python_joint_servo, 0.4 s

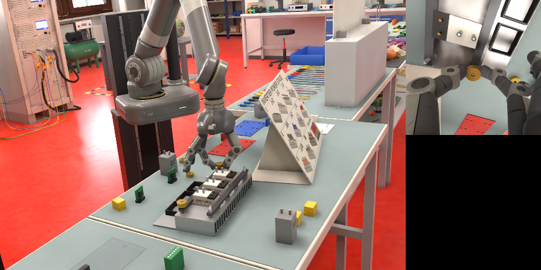R joints -31 28 -29 117 8 46 104, 533 57 80, 0 0 -100, -59 -81 0, 17, tips 0 -21 174, 30 95 176, 0 19 177, -30 95 176. Torso joints 723. Base. Camera 1642 -447 606, -87 36 -34, 41 91 -8
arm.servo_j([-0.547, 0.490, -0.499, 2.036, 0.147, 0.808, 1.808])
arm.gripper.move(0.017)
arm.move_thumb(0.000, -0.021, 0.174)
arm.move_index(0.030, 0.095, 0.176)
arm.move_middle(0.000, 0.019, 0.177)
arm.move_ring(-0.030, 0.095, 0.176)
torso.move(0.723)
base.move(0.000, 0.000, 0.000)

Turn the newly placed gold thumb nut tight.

arm.servo_j([-0.582, 0.494, -0.537, 2.041, 0.173, 0.820, 1.930])
arm.gripper.move(0.002)
arm.move_thumb(0.000, 0.006, 0.161)
arm.move_middle(0.000, -0.024, 0.152)
base.move(0.000, 0.000, 0.001)
